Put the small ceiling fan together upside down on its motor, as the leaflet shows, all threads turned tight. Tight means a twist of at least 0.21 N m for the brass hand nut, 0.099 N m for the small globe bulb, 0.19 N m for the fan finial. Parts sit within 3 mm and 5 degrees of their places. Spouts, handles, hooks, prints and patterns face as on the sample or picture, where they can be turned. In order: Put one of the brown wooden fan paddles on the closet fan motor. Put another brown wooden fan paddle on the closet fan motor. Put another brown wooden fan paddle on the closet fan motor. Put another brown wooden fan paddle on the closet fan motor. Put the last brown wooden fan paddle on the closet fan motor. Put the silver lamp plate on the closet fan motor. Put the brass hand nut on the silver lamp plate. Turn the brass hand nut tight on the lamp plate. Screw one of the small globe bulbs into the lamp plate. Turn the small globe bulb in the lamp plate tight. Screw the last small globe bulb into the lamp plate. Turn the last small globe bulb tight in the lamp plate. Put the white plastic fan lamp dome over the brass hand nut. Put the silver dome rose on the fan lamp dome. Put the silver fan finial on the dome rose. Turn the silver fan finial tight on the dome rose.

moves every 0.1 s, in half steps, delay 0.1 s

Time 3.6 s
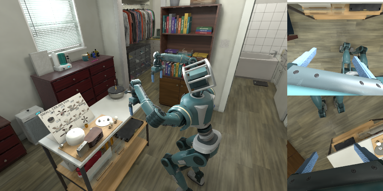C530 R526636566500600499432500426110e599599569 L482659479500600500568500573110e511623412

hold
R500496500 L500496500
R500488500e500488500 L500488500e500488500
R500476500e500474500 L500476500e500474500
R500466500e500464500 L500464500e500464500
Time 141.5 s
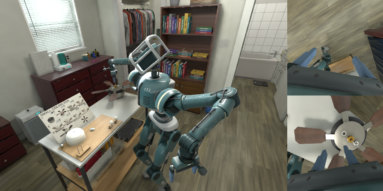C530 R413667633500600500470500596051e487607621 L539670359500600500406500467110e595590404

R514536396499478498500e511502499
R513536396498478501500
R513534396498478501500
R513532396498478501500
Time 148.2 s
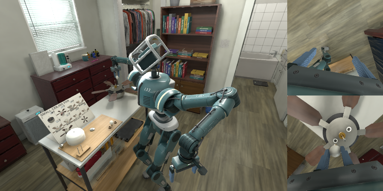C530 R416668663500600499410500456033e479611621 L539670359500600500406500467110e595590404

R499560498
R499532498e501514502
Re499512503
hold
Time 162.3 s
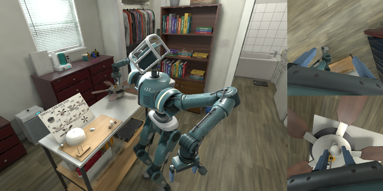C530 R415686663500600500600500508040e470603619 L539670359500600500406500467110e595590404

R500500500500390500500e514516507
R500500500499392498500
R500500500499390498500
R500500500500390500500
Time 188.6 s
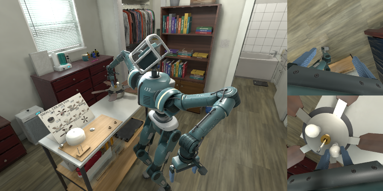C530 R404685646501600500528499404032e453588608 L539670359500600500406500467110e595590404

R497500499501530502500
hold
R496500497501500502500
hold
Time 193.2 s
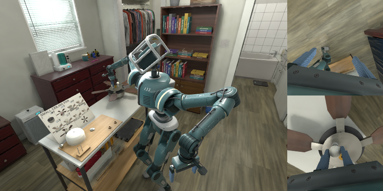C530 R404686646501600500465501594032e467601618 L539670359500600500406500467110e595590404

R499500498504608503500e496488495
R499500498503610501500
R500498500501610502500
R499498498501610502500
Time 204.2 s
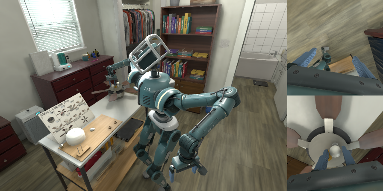C530 R404686646500600500404500472040e470606620 L539670359500600500406500467110e595590404

R500500500500546500500
R500500500501588502500
R500500500501606502500
R500500500501604502500
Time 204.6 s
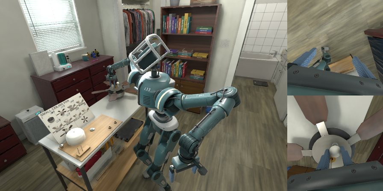C530 R404686646500600500401500516033e469604619 L539670359500600500406500467110e595590404

R500500500501580502500
R500500500501552502500
R500500500501538502500
R500500500501536502500
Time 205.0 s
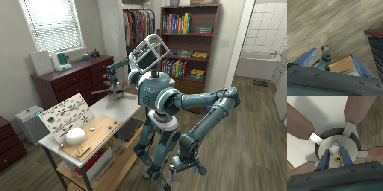C530 R404686646501600500424501565033e467602618 L539670359500600500406500467110e595590404

R500500500501536502500
R500500500501538502500e503500501
R500500500501550502500
R500500500501562502500
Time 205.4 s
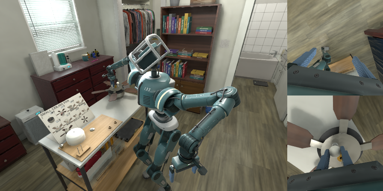C530 R404686646501600499447501585033e467602618 L539670359500600500406500467110e595590404

R500500500501568502500
R500500500503570501500
R500500500503570501500
R500500500503566501500
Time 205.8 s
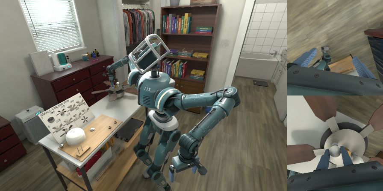C530 R404686646500600499496501600033e466600617 L539670359500600500406500467110e595590404

R500500500503550501500
R500500500503534501500
R500500500503524501500
R500500500502522499500
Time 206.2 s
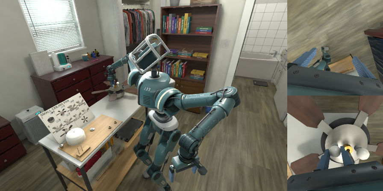C530 R404686646499600499530501595033e465598617 L539670359500600500406500467110e595590404

R500500500502522499500
R500500500502526499500
R499500498502544499500
R499500498502560499500e496494495
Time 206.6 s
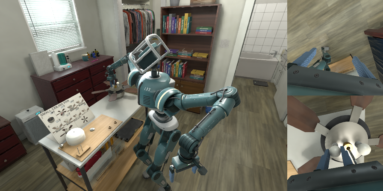C530 R404686646500600499549501587033e464597616 L539670359500600500406500467110e595590404

R499500498502568499500
R499500498502570499500
R499500498502570499500
R499498498502566499500
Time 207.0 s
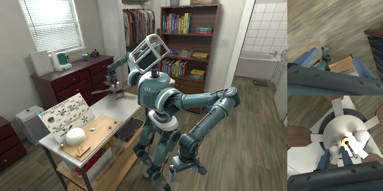C530 R404686646500600500586501551033e463596615 L539670359500600500406500467110e595590404

R500500500500472500500
hold
hold
hold
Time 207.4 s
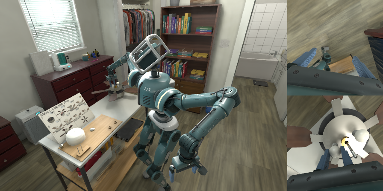C530 R404686646499600500583501556033e462595615 L539670359500600500406500467110e595590404

hold
R499500498500512500500
R499500498500520500500
R499500498500516500500
hold
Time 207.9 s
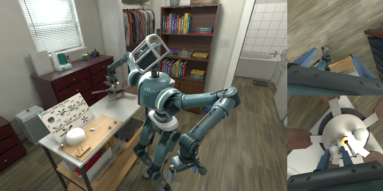C530 R404686646500600500587501550033e462595615 L539670359500600500406500467110e595590404

hold
R500500500500512500500
R500500500500520500500
R499500498500516500500
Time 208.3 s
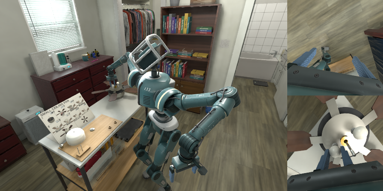C530 R404686646499600500590501544033e462595614 L539670359500600500406500467110e595590404

hold
hold
R499500498500510500500
R499500498500520500500
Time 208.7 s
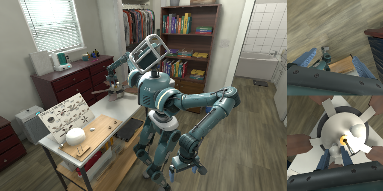C530 R404686646500600500593500538033e462594614 L539670359500600500406500467110e595590404

R499500498500516500500
hold
hold
R499500498498512501500
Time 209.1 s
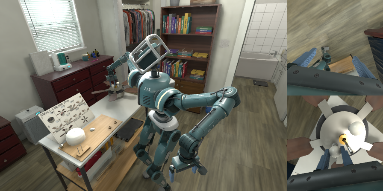C530 R404686646500600500596500529033e461594614 L539670359500600500406500467110e595590404

R499500498498522501500
R499500498500516500500
hold
hold
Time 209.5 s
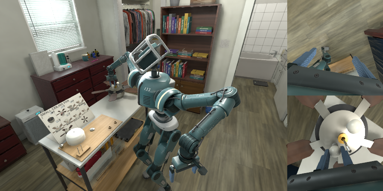C530 R404686646500600500598500520033e461594614 L539670359500600500406500467110e595590404

R498500501500504500510
R498500501500502500507
R500500500500502500500
hold
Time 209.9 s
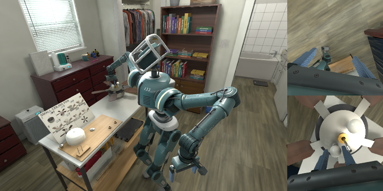C530 R404686646500600500598500520042e460594614 L539670359500600500406500467110e595590404

hold
hold
R500476500 L476500500
R500448500 L448500498500498500500
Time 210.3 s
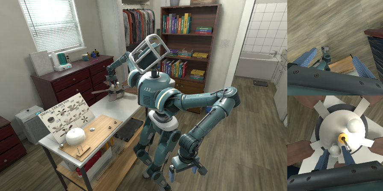C530 R404686646500600500598500519039e461594614 L538670359500600500406500467110e595590404

R500420500e523470493 L422502495500496500500
R500404500 L402502494500494500500
R500414500 L391502494
R500438500 L388502494500496500500
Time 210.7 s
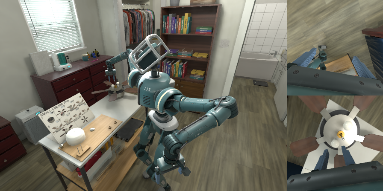C530 R404668646499600500598501519039e465587612 L519671359500600500407500464110e587595392

R500468500 L391500495500494500500
R500492500 L395500495
L395502495498496501500e397652447
L394502495498494501500e379626465
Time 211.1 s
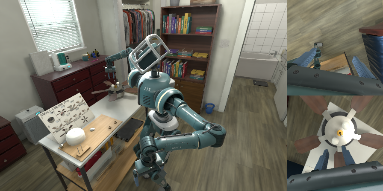C530 R404662646500600500598500519039e466584610 L496671357500600501408501461110e572620375

L405498497e395572479
L429500501500498500500e426530489
L462500500e462506494
L487500500
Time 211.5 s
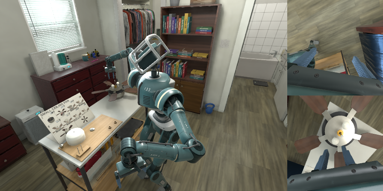C530 R404662646500600500598500519039e466584610 L478671357500600501409501458110e549638369

hold
hold
hold
B501501496
B502503487
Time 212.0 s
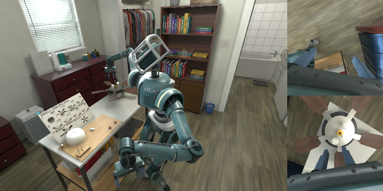C530 R404662646500600500598500519039e466584610 L477671357500600500409500458110e548638369

B503505477
B505508467
B507510457
B508512449
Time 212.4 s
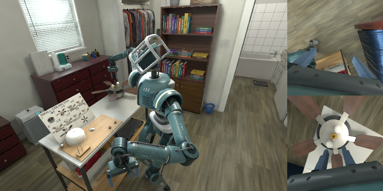C530 R414662651500600500599501513039e473584611 L468671358500600500407500464110e539638365

B509513441
B510515435
B511516429
B512517425
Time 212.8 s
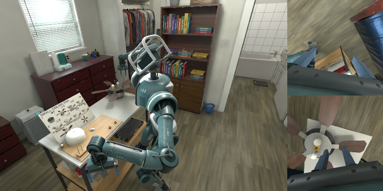C530 R441662661499600500600501495039e493584611 L442671362500600500402500481110e514638357

B512517423
B512517422
B513517423
B513517424
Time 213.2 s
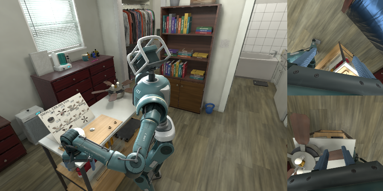C530 R479662666499600500596501471039e518584605 L411671375501600500400500505110e479638354

B511516427
B510515432
B510514438
B509513444
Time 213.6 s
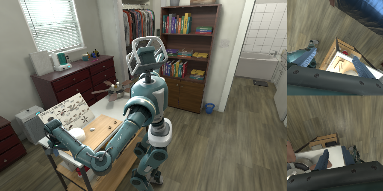C530 R516662662499600500587501451039e540584594 L384671395501600500404501527110e445638358

B507511451
B506509461
B505507470
B503504480
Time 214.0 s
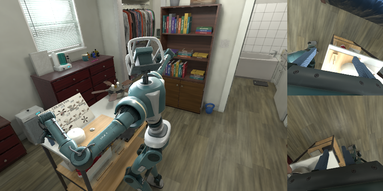C530 R540662655499600500578501438039e553584584 L368671411501600500409500541110e424638365

B501502491
hold
hold
hold
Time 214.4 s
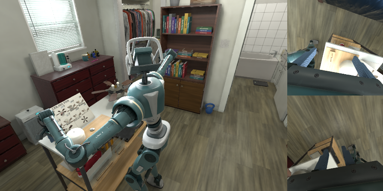C530 R546662652499600500576501435039e556584581 L365671415500600500411500545110e418638367

hold
hold
E504500
E523500
E553500
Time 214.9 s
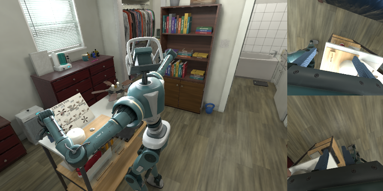C530 R545662652500600500576500435039e556584581 L365671415500600500411500545110e419638367

E587500
E613500
E626500
E622500
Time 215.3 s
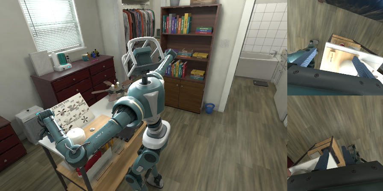C530 R545662652500600500576500435039e556584581 L365671415500600500411500545110e419638367

E603500
E570500
hold
hold
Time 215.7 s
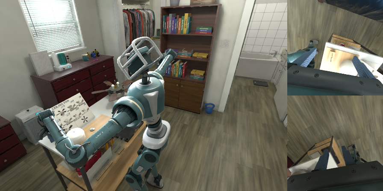C530 R545662652500600500576500435039e556584581 L365671415500600500411500545110e419638367

hold
hold
hold
hold
R500496500500500500540 L500500500500500500491
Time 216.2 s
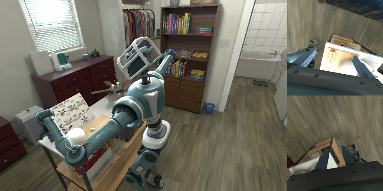C530 R545662652500600500576500435039e556584581 L365671415500600500411500545110e419638367

R499478498500500500540 L500496500
R494460494500498500540 L500492500e499492498
R469468473497486504540 L500490500e497486499
R442488448496472505537 L499488498e499488498
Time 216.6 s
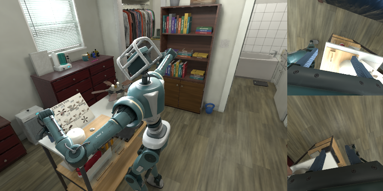C530 R545657652500600500576501435064e556582580 L365670415500600500411500545101e418637367

R429504437497464506500 L500486500
R424516432495464507500 L500484500
R427520433495464507500 L498482505502500499500
R425522434496464509500 L497484511504500498500e495492503
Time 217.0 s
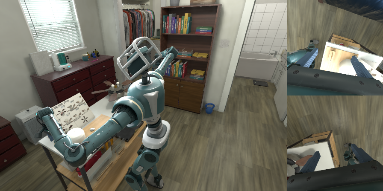C530 R530657639496600497590502456100e558578574 L365667415500600500411500545101e418636367

R425520434496464509500 L493496516508498498500e495490503
R424520432497464511500 L493506520510498497500e494498506
R424522432497464511500 L492514523509498495500e493506508
R424522432497464511500 L490516524510498497500
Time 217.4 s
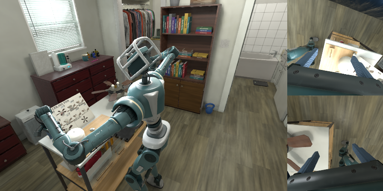C530 R514662624491599493598508482101e560577572 L364666418502600505410500544101e416634369

R425520434499464510500 L490518524510500497500
R427520433499464510500 L489520522510500497500
R424522432500466512500 L490520524510498497500
R425522434500466512500 L490520524510498497500
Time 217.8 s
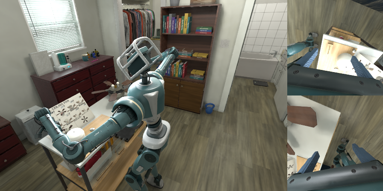C530 R498666608486598488598515510101e559579575 L361670423505599512410499543101e415637371

R424520432500464512500e490530535 L492520523510498497500
R424520432501464513500 L492520523509498495500
R425520434501466513500 L490520524509498495500
R427520433501466513500 L489520522510500497500
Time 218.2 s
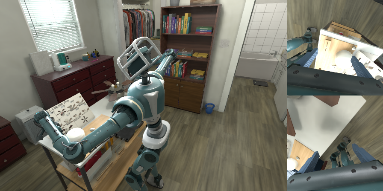C530 R481671593481597484590524536101e556585582 L360675429508598520409499541101e413639373

R424520432501466515500 L489520522510500497500
R424520432503466514500 L492518523511498496500
R428520435502468512500 L492518523510498497500
R431520437502470512500 L491518521508498498500
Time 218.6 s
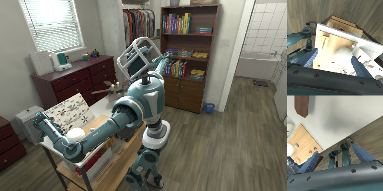C530 R464675578476595480575531559101e548597594 L357679434510596527409498540101e412642376

R440518444502474512500 L492516518508498498500
R447516454502478512500e457686517 L493512516507500496500
R449514457501480511500e444658501 L494512515507500496500
R442516448504476511500e424626491 L494516517508498498500
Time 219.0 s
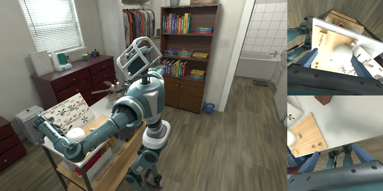C530 R451679566472593476558536573101e538631602 L356683438513594533408498539101e411644379

R430518436505470513500 L490518519508498498500
R425518430504466516500 L489518522509500495500
R425520430504466516500 L490520524509498495500
R426520431507468517500 L490520524510498497500
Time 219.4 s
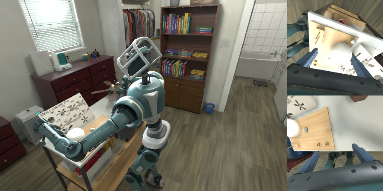C530 R437683553468591473536538585101e519656598 L354686442515591539408499539101e409647382

R426520431507468517500 L491518521510500497500
R426520431507468517500 L491518521510498497500
R426520431508468518500 L490518524509498495500
R427520433508468518500 L489518522509498495500
